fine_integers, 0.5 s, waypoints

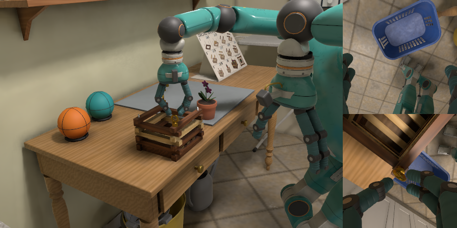R 547 110 172, 1 -1 -100, -98 -21 0, 18, tips 0 -18 145, 12 17 146, -12 17 146. L 310 424 219, 0 0 -100, 56 -83 0, 126, tips 0 75 145, 12 -74 147, -12 -74 147. Base. Camera 477 954 514, 9 -92 -39, -100 -7 -5
54722,11022,17205,24443,-19686,153,1779,0,-1801,14544,1152,1710,14632,-1151,1665,14647,30998,42351,21882,29992,9186,4,12610,0,7514,14544,1151,-7404,14655,-1152,-7404,14655,0,0,0

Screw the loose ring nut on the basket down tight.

54441,11276,17211,28063,-14003,199,1946,0,-1900,14587,1152,1702,14613,-1151,1764,14667,30987,42322,21891,29990,9187,6,12610,0,7514,14544,1152,-7404,14655,-1151,-7404,14655,57,-53,0
